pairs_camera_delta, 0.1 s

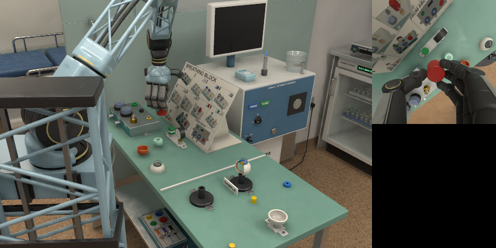R -109 -88 1557, 0 89 45, -31 43 -85, 37, tips 0 -27 175, 30 21 176, 0 33 179, -30 18 176. Base. Camera 790, 0 -89 -45

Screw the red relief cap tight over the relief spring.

position x=-58 y=-9 z=+35 rotation rx=+0.6 ry=-6.0 rz=-3.0 grip=-15 thumb thumb_x=+0 thumb_y=+12 thumb_z=-4 index index_x=+0 index_y=-2 index_z=-1 middle middle_x=+0 middle_y=-20 middle_z=-5 ring ring_x=+0 ring_y=+0 ring_z=+0
